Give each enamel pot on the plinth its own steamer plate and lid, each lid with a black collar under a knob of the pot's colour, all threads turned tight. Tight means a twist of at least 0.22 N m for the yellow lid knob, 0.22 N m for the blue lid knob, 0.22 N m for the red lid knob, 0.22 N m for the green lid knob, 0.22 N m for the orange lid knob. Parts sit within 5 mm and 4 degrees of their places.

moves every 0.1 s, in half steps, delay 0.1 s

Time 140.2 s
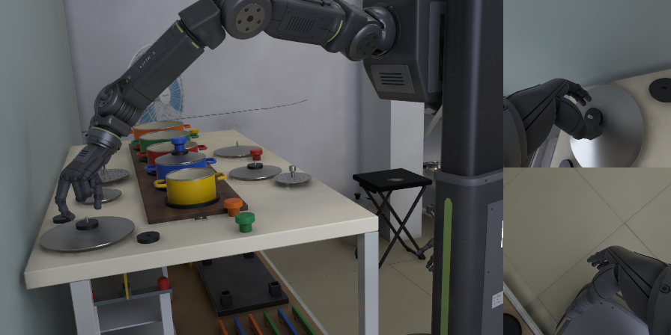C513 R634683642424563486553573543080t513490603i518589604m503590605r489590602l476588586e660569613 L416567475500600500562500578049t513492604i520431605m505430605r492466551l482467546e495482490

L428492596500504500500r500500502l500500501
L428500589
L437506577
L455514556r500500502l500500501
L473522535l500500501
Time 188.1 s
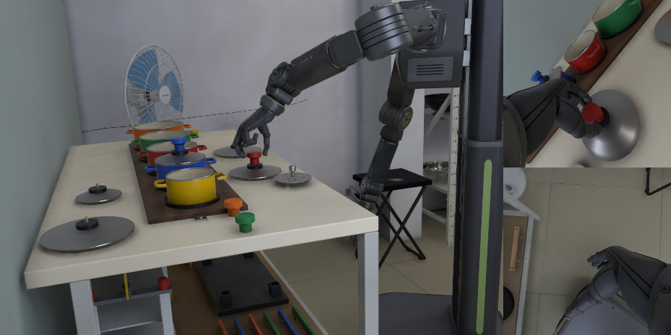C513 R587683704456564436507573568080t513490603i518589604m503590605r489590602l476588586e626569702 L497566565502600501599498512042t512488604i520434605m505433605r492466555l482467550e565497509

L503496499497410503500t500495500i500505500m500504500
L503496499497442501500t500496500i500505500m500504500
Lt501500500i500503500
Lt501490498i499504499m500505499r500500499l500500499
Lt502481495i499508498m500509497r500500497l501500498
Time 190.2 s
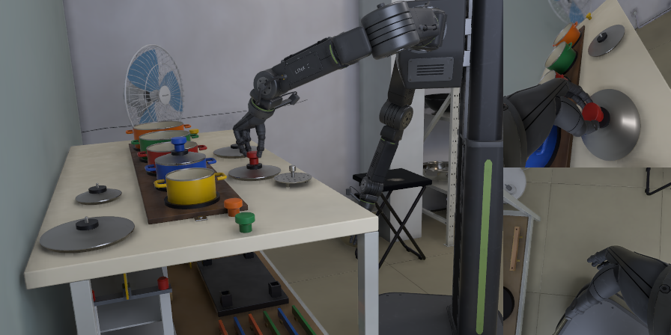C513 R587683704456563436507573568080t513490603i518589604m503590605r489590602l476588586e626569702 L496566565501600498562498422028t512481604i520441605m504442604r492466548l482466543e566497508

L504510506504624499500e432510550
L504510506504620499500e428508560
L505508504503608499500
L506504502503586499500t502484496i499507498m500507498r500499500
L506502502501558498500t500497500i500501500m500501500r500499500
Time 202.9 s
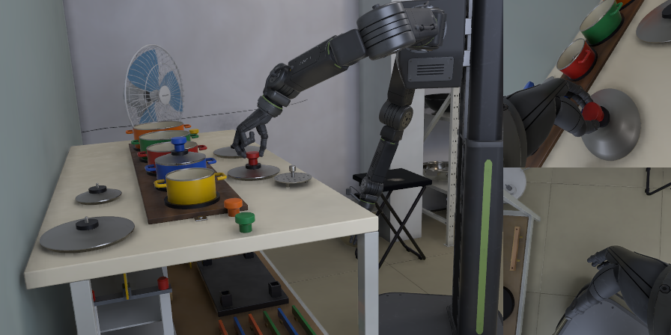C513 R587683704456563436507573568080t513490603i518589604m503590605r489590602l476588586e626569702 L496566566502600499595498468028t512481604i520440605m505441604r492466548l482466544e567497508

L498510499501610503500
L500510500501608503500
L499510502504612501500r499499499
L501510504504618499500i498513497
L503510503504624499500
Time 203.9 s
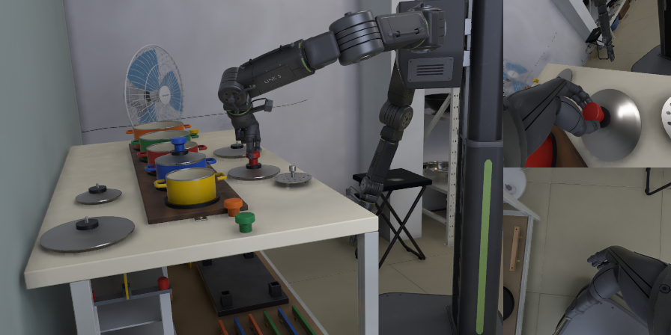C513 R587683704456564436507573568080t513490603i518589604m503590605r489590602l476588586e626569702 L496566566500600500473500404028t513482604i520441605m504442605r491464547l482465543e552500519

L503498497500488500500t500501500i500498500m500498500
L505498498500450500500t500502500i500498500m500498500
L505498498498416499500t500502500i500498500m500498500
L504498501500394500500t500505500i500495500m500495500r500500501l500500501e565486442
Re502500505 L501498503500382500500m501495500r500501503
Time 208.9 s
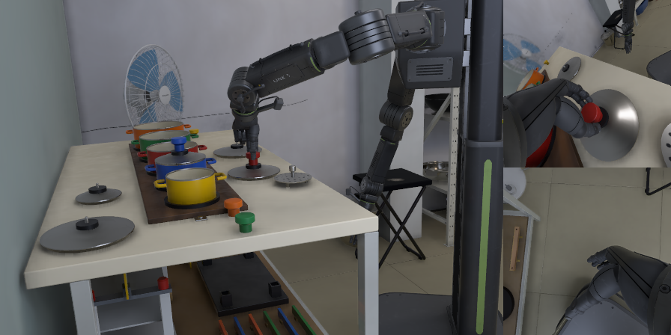C513 R587683704456564437507573568080t513490603i518589604m503590605r489590602l476588586e627569702 L496567566501600498513498401039t512487604i521436605m505436605r492465548l482465543e558499514

L501496503501380503500m501498500r500501503l501502503
L502496505503384503500m500501500r500500502l501501504
L502496505503388503500i500499500r500500502
L501496504503388503500
L497494501501382504500r500500502
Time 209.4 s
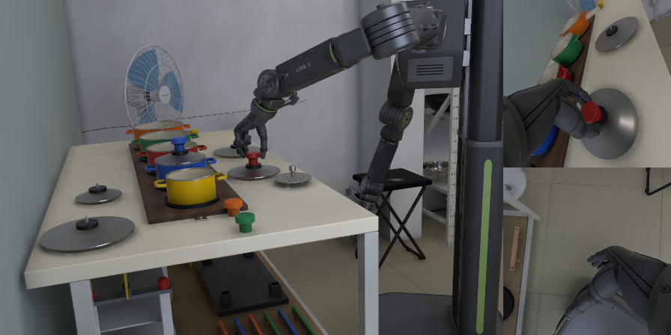C513 R587683704456563436507573568080t513490603i518589604m503590605r489590602l476588586e626569702 L497567566502600499583497444042t513488604i520434605m505433605r492466553l482468549e567497507

L496494499501378504500l500500501
L494494498498374506500
L497496497499376504500t500497500i500503500m500502500r500500501e435500547
L501496498497388503500t500495500i500505500m500507500
L503496499497406503500i500505500m500504500
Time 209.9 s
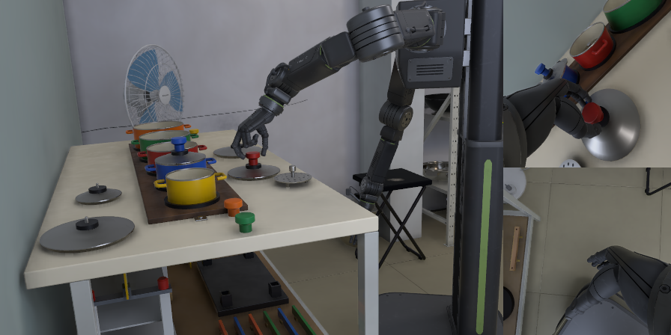C513 R587683704456564436507573568080t513490603i518589604m503590605r489590602l476588586e626569702 L496567566502600501596498526040t513487604i520435605m505435605r492466555l482468550e561498511

L504498499497438501500t500496500i500505500m500504500e457494538
Re502500505 L504498499497466501500t500496500i500505500m501504500
Li500502500
Lt500496500i500502500m500501500
Lt501486497i499506498m499504498r500500498l500499498
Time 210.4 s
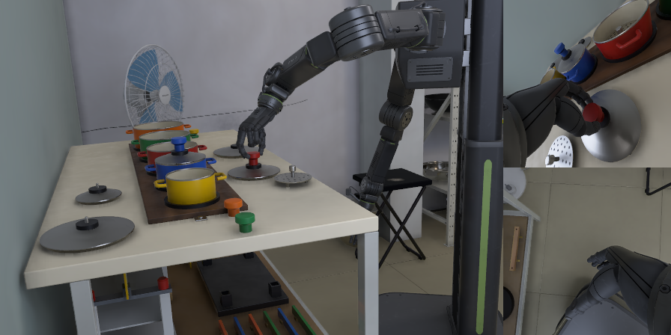C513 R587683704456564436507573568080t513490603i518589604m503590605r489590602l476588586e627569702 L496566566500600500581500558031t512484604i520440606m506440605r492466555l482468550e553497518

Lt502477494i498511497m499509497l501500498
L500500500500514500500t503476492i498512496m500510496r500500497l501500498
L500502500500538500500t503475492i498514496m500512496l501500498
L500504500501568498500r500500498
L500504500501596498500r500500498l500500498
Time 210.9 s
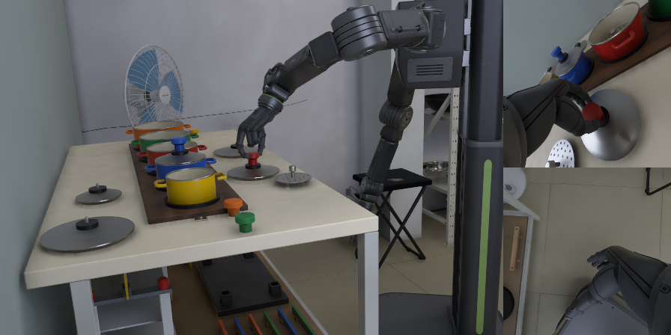C513 R587683704456563436507573568080t513490603i518589604m503590605r489590602l476588586e627569702 L496566566500600500588500548028t513481604i520440605m505441604r492466552l483467547e554497517

L500506500502612501500r500500498l500500498
L500506500502620501500
L502508501502620501500r500500498l500500498e544496471
L502510501502618501500
L502510501502614501500
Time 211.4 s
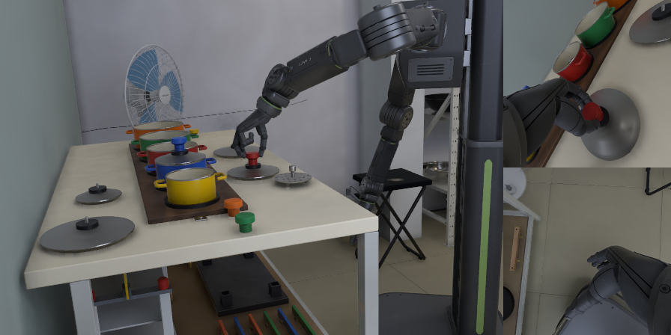C513 R587683704456563436507573568080t513490603i518589604m503590605r489590602l476588586e626569702 L496567566502600499596498470028t513481604i519440605m505441604r492466550l482467545e566497508

L500512500504610501500t501476493r500499498l500499499
L500512500504608501500
L499512502504612501500
L501512503504618501500
L503510503504624499500t501475492i499514497r499499499l500499499
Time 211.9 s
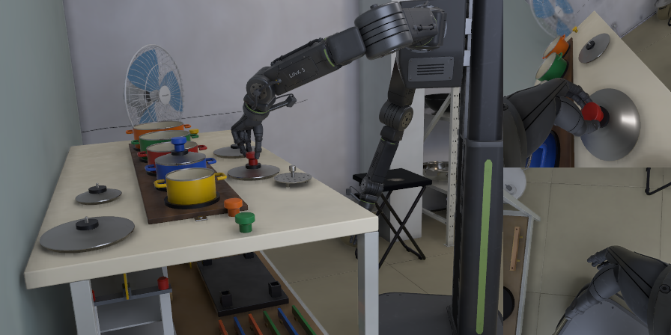C513 R587683704456563436507573568080t513490603i518589604m503590605r489590602l476588586e626569702 L496567566501600498545498411028t513481604i519440605m505441604r492465548l482466543e564497509

L503508503504622499500
L504506501504612499500
L504504501503594499500t502481495i499510498m500508498e440508557
L503500499501566498500t501493499i499503499m500503499
L503498499501534498500t500501500i500499500m500499500
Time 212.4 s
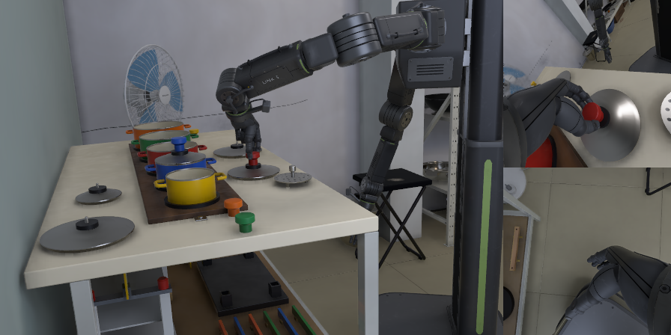C513 R587683704456563436507573568080t513490603i518589604m503590605r489590602l476588586e626569702 L496567566500600500469500405028t513482604i520441605m505441604r491464547l482465543e552500519

L505498498501492498500t500501500i500499500
L505498498500454500500t499502500i500499500m500498500
L504498499498418499500t499502500i500498500m500498500
L504498501500396500500t500506500i500495500m500495500r500500501l500500501
L501498503500382500500t500504500i500495500m500495500r500501503l500501503e565484442
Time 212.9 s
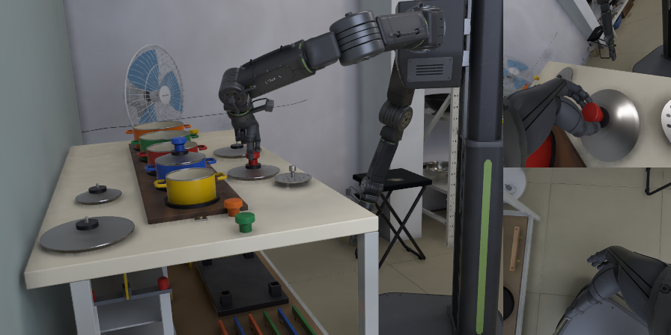C513 R587683704456564436507573568080t513490603i518589604m503590605r489590602l476588586e626569702 L496567566501600499489499401034t512485604i520437605m505438604r491464547l482465543e554500518

L501498503501378503500i500497500l500502505
L501496503501380503500m501498501r500501505l500501503
L503496503501384503500r500501504
L503496503502388501500l501500501
L501496504503388503500r500500502
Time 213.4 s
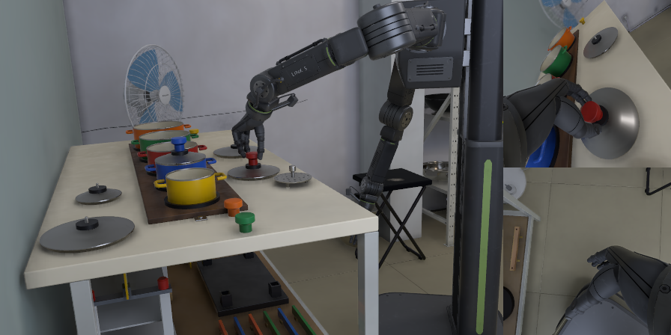C513 R587683704456563436507573568080t513490603i518589604m503590605r489590602l476588586e626569702 L496567566502600498568497427042t512488604i520434605m505433605r491466553l481467547e566497508

L499496502501384504500r500500502l500500501
L496494501501380504500l500500501
L496494499501376504500r500500502l500500501
L496494499499374504500t500499500m500501500r500500501l501500502
L499496497499382504500t500495500i500505500m500505500e433496551
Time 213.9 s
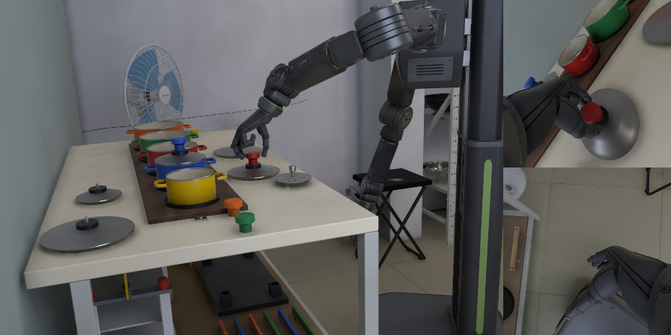C513 R587683704456564436507573568080t513490603i518589604m503590605r489590602l476588586e626569702 L496567566502600501599498511042t512488604i520434605m506433605r492466555l482467549e562498511

Re502500505 L503496499497396503500
L503498499497424503500t500495500i500505500m500505500e448488545
L504498499t500496500i500505500m500505500
L503498499t500496500i500505500m500505500
L503498499498494499500t501495499i500502499m500502499
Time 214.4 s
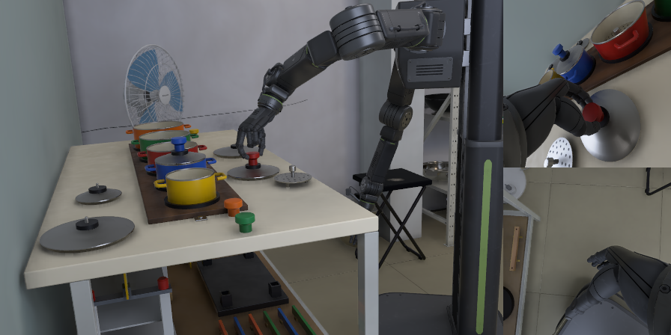C513 R587683704456564436507573568080t513490603i518589604m503590605r489590602l476588586e627569702 L496567566500600501583500556031t512484605i520440605m506440606r492466556l482467550e554497518

Lt502485496i499506498m499506497r500500498l500500498
Lt503475493i498510497m499510496
Lt502476493i498512497m499511496r500500497
Lt502476493i499513497m500512496l501500498
Li499514497r500500498
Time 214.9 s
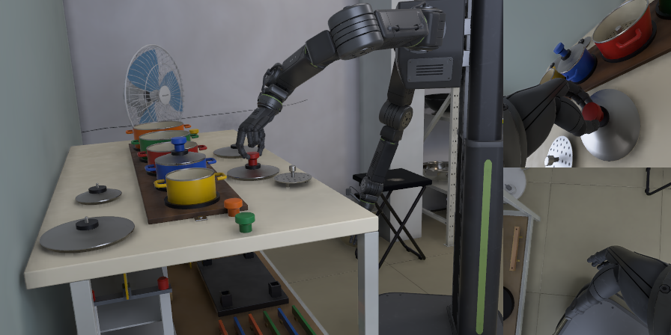C513 R587683704456564436507573568080t513490603i518589604m503590605r489590602l476588586e627569702 L496567566500600500582500558028t513481604i520440605m505441605r492466553l482467548e553496518

L502500501500518500500r500500498l501500498
L500500500500544500500i498513497r500500498l500500498
L500502500500574500500
L500504500500598500500i498512497r500500498l500500498
L500506500500614500500
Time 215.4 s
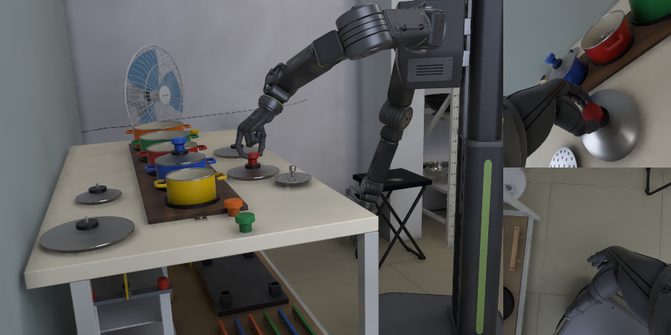C513 R587683704456563436507573568080t513490603i518589604m503590605r489590602l476588586e627569702 L496567566501600500594499534028t513482604i520441605m505441605r492467550l482467545e556497515

L500506500500622500500
L502508501502622501500r500499498l500499499e539496473
L502510501502618501500
L502510501502612501500
L500510500502608501500
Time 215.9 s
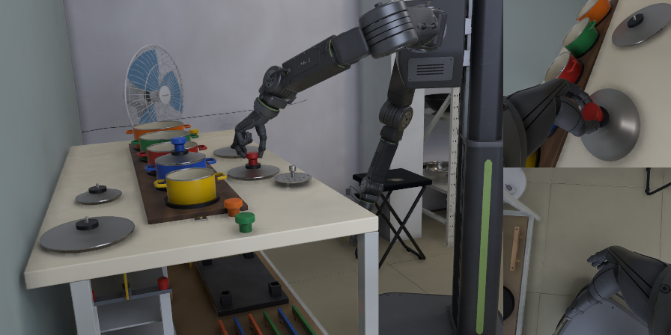C513 R587683704456563436507573568080t513490603i518589604m503590605r489590602l476588586e626569702 L496567566502600499587498451028t512481604i520441605m505441605r492466548l482466543e566496508

L500510500502608501500
L501510503504614499500
L503510503504620499500
L503508503505622498500
L505506504504620499500t500475492i499513497m500510497r500499499l500499500
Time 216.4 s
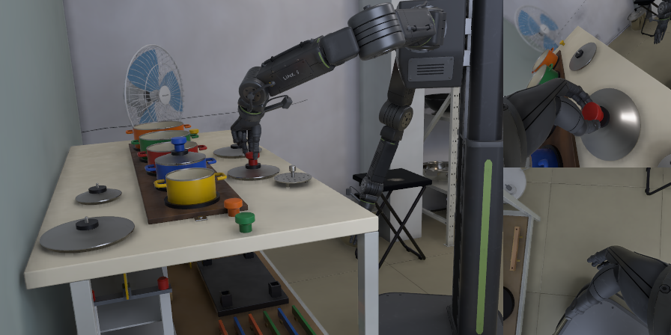C513 R587683704456563436507573568080t513490603i518589604m503590605r489590602l476588586e626569701 L495567566500600498517498401028t514482604i519440605m505442604r492466548l482466543e559498513

L506504502503608499500
L506502500503590499500t498483496i499509498m500506498r500499500e443506554
L504500499501560498500t499496500i500502500m500501500r500501500l500501500
L503496499t498501500i500499500m500499500
L503496499501506498500t498501500i500499500m500498500r500501500
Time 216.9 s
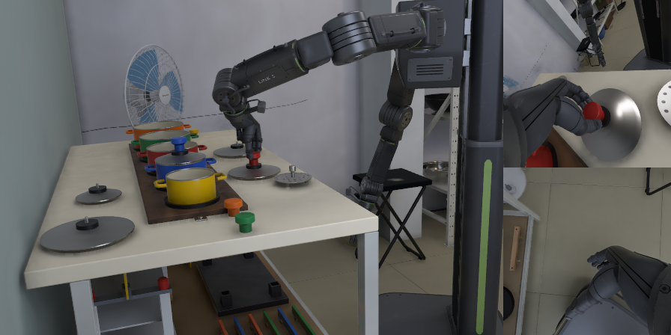C513 R587683704456563436507573568080t513490603i518589604m503590605r489590602l476588586e626569702 L496567566500600500462500407030t517483605i519439605m505442605r492465547l482465543e550499521

L504496499501488498500t498502500i500499500m500498500
L504498499500478500500t499502500i500498500m500497500
L504498499500474500500t499507500i500493500m500493500r500500502l500500501
L504498499500474500500t499506500m500493501r500499504l501502502
L502498501500464500500t498504500i500496500r500500504l501501504
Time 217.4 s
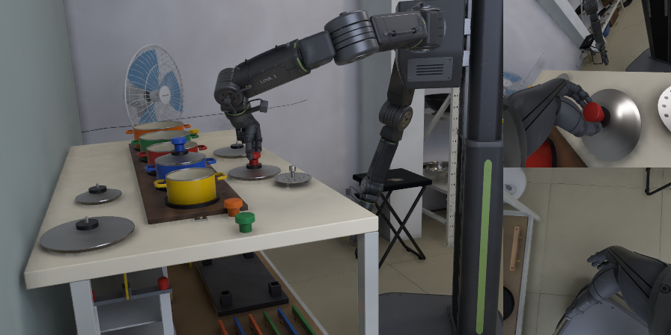C513 R587683704456564436507573568080t513490603i518589604m503590605r489590602l476588586e626569702 L496567566500600500471500404040t514488605i519434606m505436605r492466548l482466544e551499520

L502498501498436499500m501497500
L501498503498406499500r500500502l500500502
L502498501499386502500l500500501e562484450
Re501500504 L502498501501380503500r500500502l500500501
L501498503501382503500l500500501
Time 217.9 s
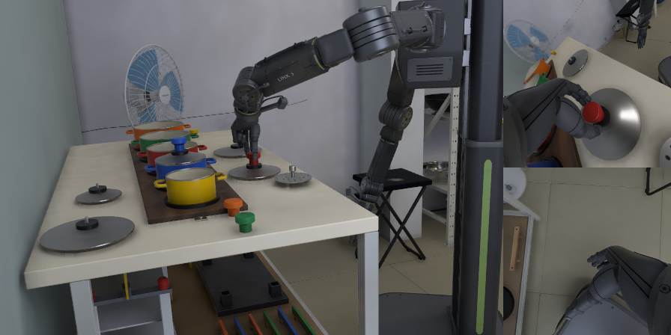C513 R587683704456563436507573568080t513490603i518589604m503590605r489590602l476588586e626569702 L496567566501600498536497407046t513490605i519432605m506431605r492466553l482467547e562497511

L502498505501384503500r500500502l500500501
L502496505503386503500l500500501
L501496504503388503500r500500502l500500501
L499494502502384505500l500500502
L496494499501380504500
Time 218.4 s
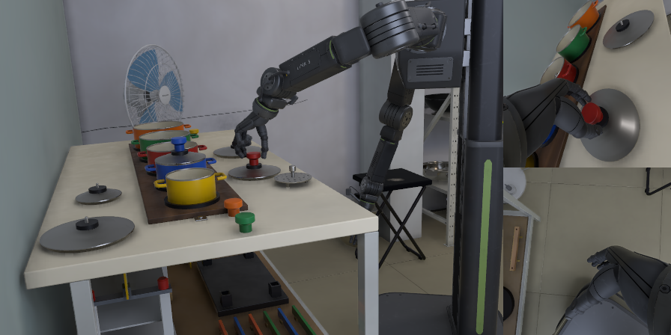C513 R587683704456563437507573568080t513490603i518589604m503590605r489590602l476588586e626569702 L496567566502600499589497455046t513490605i519432605m506431605r492466555l482467549e567496508

L496494499500376506500
L497496497499374504500
L499496497499384504500e431498552
L503498499497400503500
L504496499497430503500e451490544
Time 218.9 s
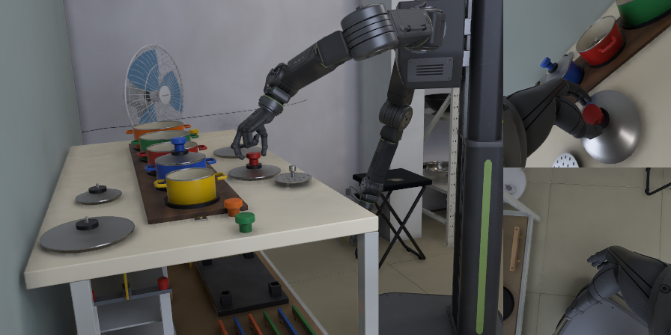C513 R587683704456564436507573568080t513490603i518589604m503590605r489590602l476588586e626569702 L496567566501600501593499537046t513490605i519432605m506431605r492466556l482467550e559497513

L504498499
L503498499498484499500
hold
hold
hold
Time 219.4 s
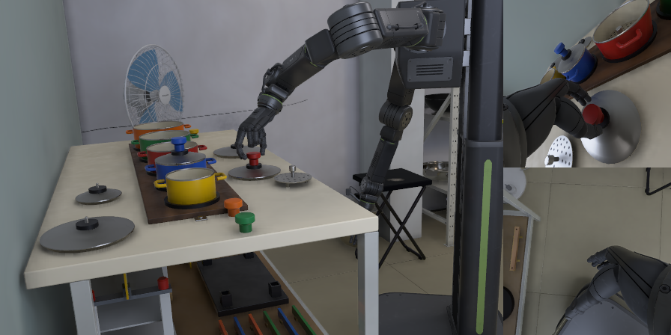C513 R587683704456563436507573568080t513490603i518589604m503590605r489590602l476588586e626569702 L496567566500600500581500558046t513490605i520432605m506431605r492466556l482467550e553496519

L504496501
L506494500t500497500i500503500m500503500
L506494500500498500500t500492500i500508500m500508500
L504496499500496500500t500488500i500512500m500512500
Lt500488500i500511500m500511500
Lt500497499i500501499m500501499
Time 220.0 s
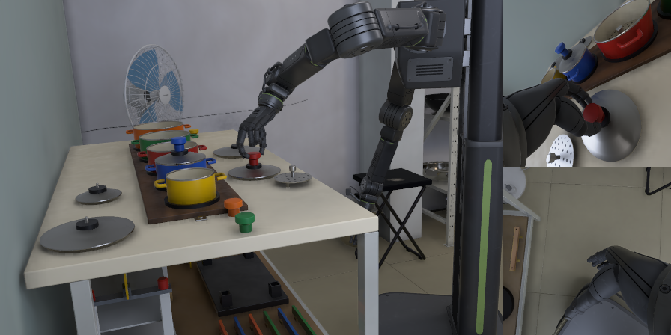C513 R587683704456563436507573568080t513490603i518589604m503590605r489590602l476588586e626569702 L496566566500600500581500559033t513484605i520439606m506439605r492466556l482467550e553496519

Lt501488497i499504498m499503498r500500498l501500498
Lt502478493i499509497m499507497
L502500501500502500500t502475492i499512497m499510497r500500497
L502502501500504500500t502476492i499515496m500512496l501500498
L503506499500506500500r499500498
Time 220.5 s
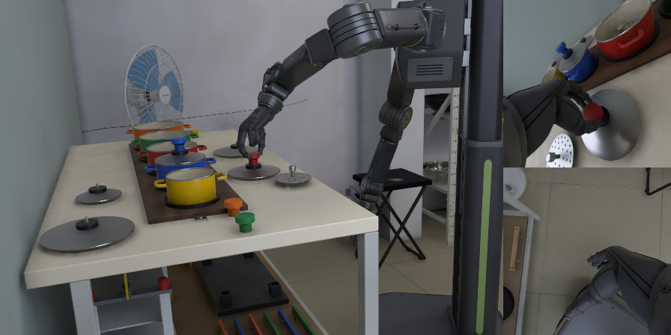C513 R587683704456563436507573568080t513490603i518589604m503590605r489590602l476588586e626569702 L496566566501600500581500559028t513480604i520439605m505440605r492466553l483467548e553496519

L503512499500508500500t502484496i499511498m500508498r499500498l500500498
L503516499500514500500t502481495i498512498m500509498r500500498l500500498
L502520501500524500500t501479494i498514497m500510497r500500498l500500498
L502520501500544500500t501476492i498515496m500511496r500500498l500500498
L503520499501562498500t501476492i499514496r500500498
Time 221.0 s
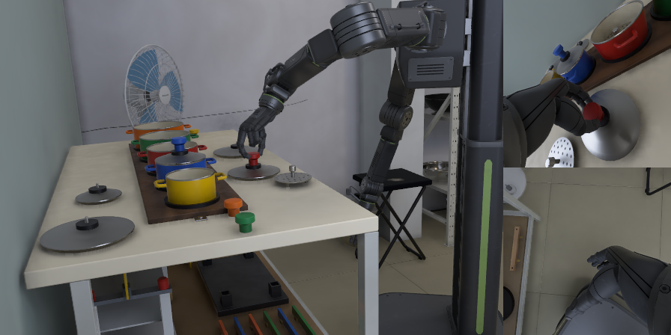C513 R587683704456563436507573568080t513490603i518589604m503590605r489590602l476588586e626568702 L496566566500600500585501553028t514480604i520439605m505441605r492466551l482467546e554496517

L502518501501576498500r500499498l500499498e544502465
L502518501501582498500t499476492e544500465
L501518503501584498500
L501518503501580498500
L502516501500558500500t495477493i499515497r500499499l500499500
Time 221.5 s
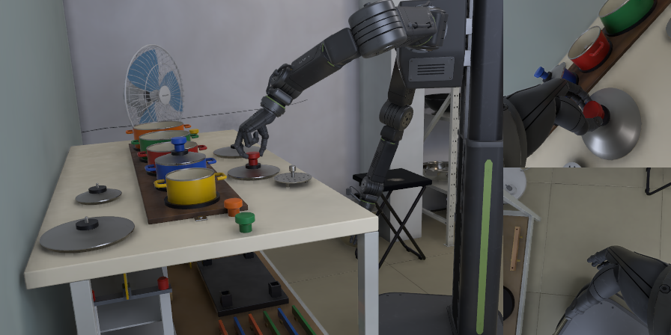C513 R587683704456563436507573568080t513490603i518589604m503590605r489590602l476588586e626569702 L496567566500600500600500500026t521479603i520438605m504442603r492465548l482466543e564496510

L503516499500534500500
hold
hold
L502514501
hold
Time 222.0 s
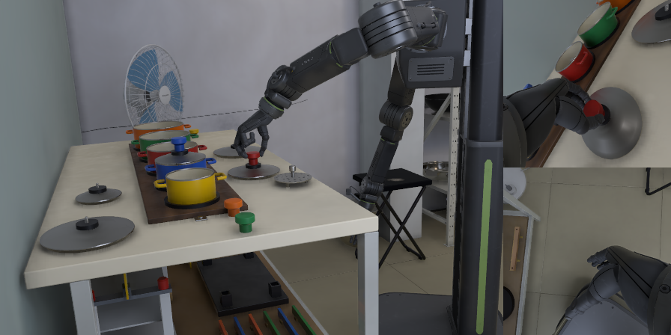C513 R587683704456563436507573568080t513490603i518589604m503590605r489590602l476588586e626569702 L496567566499600500598501481025t524478603i519438605m504443603r492465547l482465543e566496508

hold
L502502501499490497500
L502486501499480497500
L499468502
L493446502499494502500t494478493r499499499
L479422505499506502500t500476492i498514497m500512496
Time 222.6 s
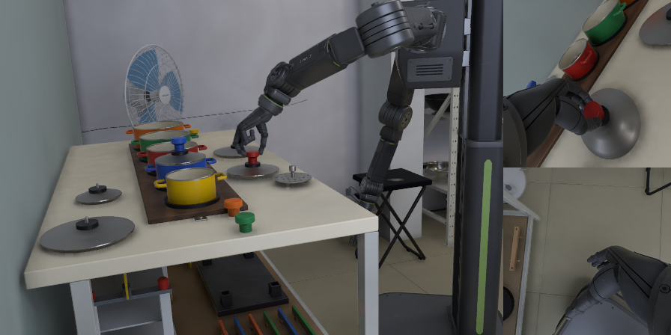C513 R587683704456564436508573568080t513490603i518589604m503590605r489590602l476588586e626569702 L495563566501600500599499489027t516480604i521439605m505441605r492464547l482465543e566496508

L463408510499512502500t503476492
L436406518500516500500
L418412522500518500500t503476491e453460537
L402428525500520500500
L393442526500520500500t502475491
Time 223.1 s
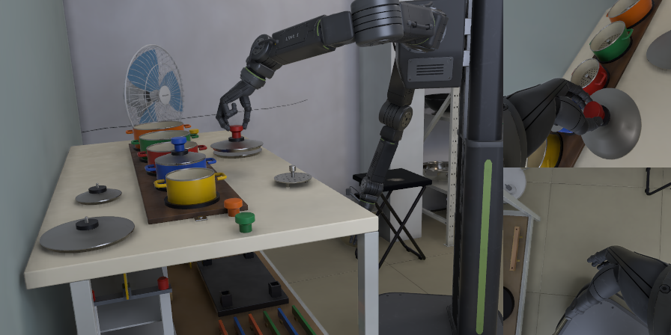C513 R587683704456564436507573568080t513490603i518589604m503590605r489590602l476588586e626569702 L484547569501600500598499480027t520480604i520439606m505442605r491464547l482465543e562491511

L388458529499520502500
L383468531499518502500
L381476530501518503500t500476492i498515496
L379478530501518503500
L389484527499518502500
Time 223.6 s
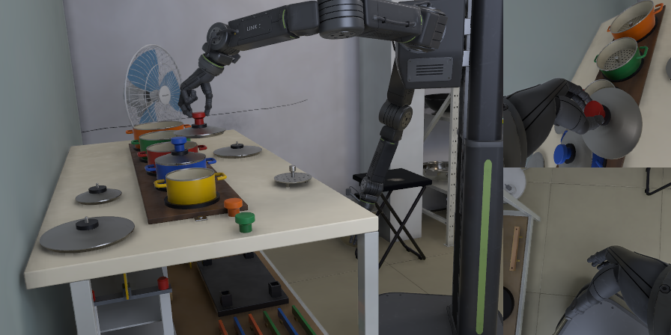C513 R587683704456564437507573568080t513490603i518589604m503590605r489590602l476588586e626569702 L457539575501600500594499465026t523479604i520439606m504443605r491464547l482465543e544487530

L405490524499514502500
L432504519499510502500
L457516513
L481520506
L493516502
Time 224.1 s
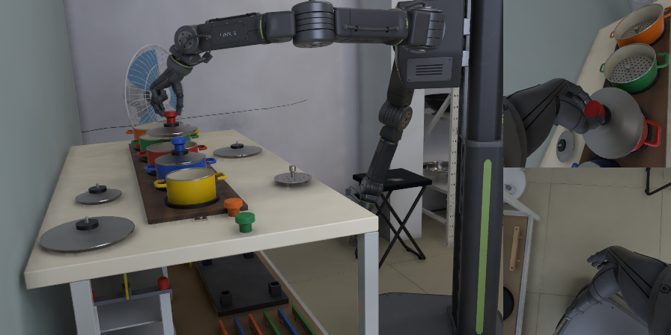C513 R587683704456564436507573568080t513490603i518589604m503590605r489590602l476588586e626569702 L443540579501600500591499458026t524479604i520439606m504443605r491464547l482465543e534491546

hold
L503504499499500502500
hold
hold
hold
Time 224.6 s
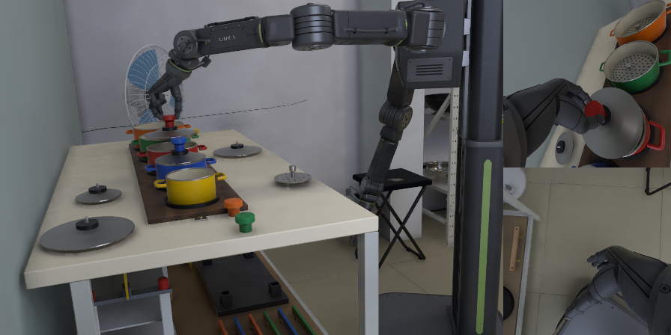C513 R587683704456564436507573568080t513490603i518589604m503590605r489590602l476588586e626569702 L443541579500600499591499458026t524479604i520439606m504443605r491464547l482465543e534492547

L504504499e499498504
L504512499e499500504
L504518501
L504524501
L504526501
L504524499
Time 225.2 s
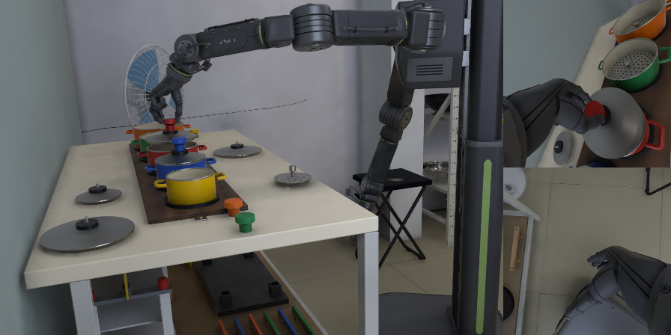C513 R587683704456563436507573568080t513490603i518589604m503590605r489590602l476588586e627569702 L443544579500600499591499458026t524479604i520439606m504443605r491464547l482465543e534493547

L504520499
L504516499
L502510501
L502506501
Lt499477492m500510495
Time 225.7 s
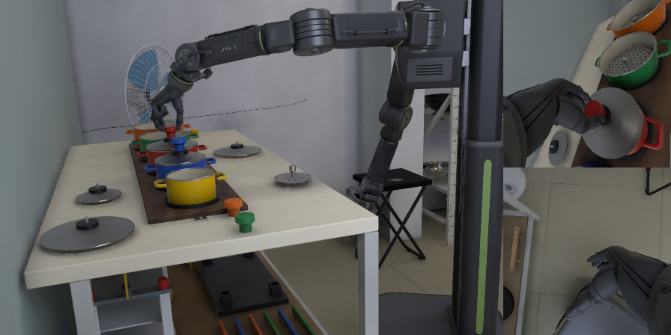C513 R587683704456563436507573568080t513490603i518589604m503590605r489590602l476588586e627569702 L443549579500600499591499458026t524479604i519439606m504443605r491464547l482465543e534495547

hold
hold
L504500501502498501500t499482495i499511498m500508497
L504500501502494501500t500494499i500504499m500503499
Lt500501500i500499500m500499500
L503500499t500501500i500499500m500498500
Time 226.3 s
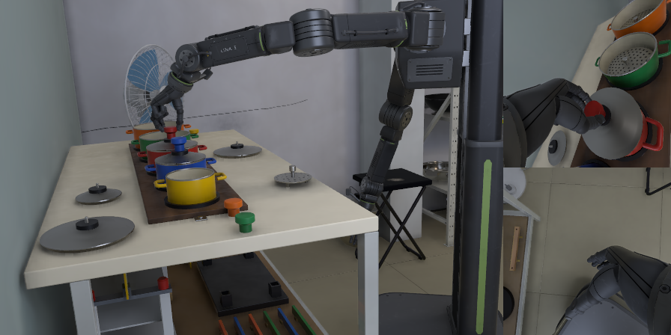C513 R587683704456563436507573568080t513490603i518589604m503590605r489590602l476588586e626569702 L443549579500600500591500460027t524480604i520438606m504443604r491464547l482465543e534495547

L503498499t500501500i500498500m500497500
L503492499t500502500i500498500m500497500
L505474498t498506500i500495500m500494501r500501501l500500501
L515456495500498500500t495502501i500501500m501499501l500501502
L543454479500496500500t493500501i500503500r501503503l501502503
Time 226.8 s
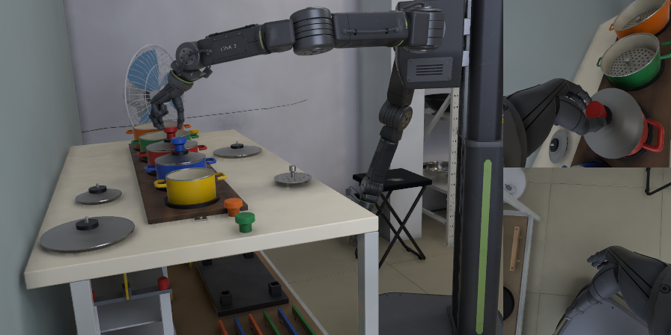C513 R587683704456563436507573568080t513490603i518589604m503590605r489590602l476588586e626569702 L443547579500600500592500461036t524485604i520434606m504437605r491464547l482465544e534494546

L576466463500494500500t492498500r500501505l500501502e551458408
L603488449500494500500t494498500i500503500m501500500r500501503l501502503
L615506443t496499500r500500502
L620520442503494499500t497500500r500500502l501501502
L620526442501494498500
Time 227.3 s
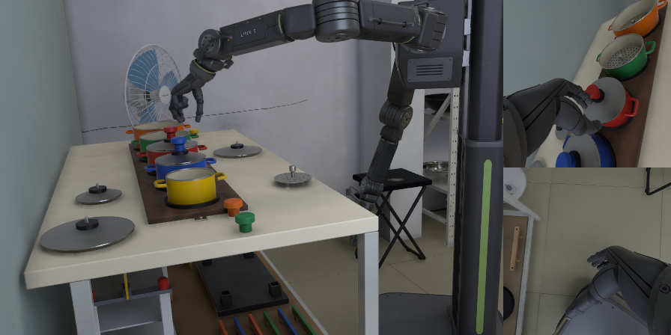C513 R587683704456563436507573568080t513490603i518589604m503590605r489590602l476588586e627569703 L459543570499600500593501464032t514483605i520438606m505438605r492466552l482468548e545488528

L620530442501494498500r500500502l500500501
L620530442501494498500r500500502
L620532442501494498500l500500501
L620532442501494498500l500499501
L619532444501494498500r500500501
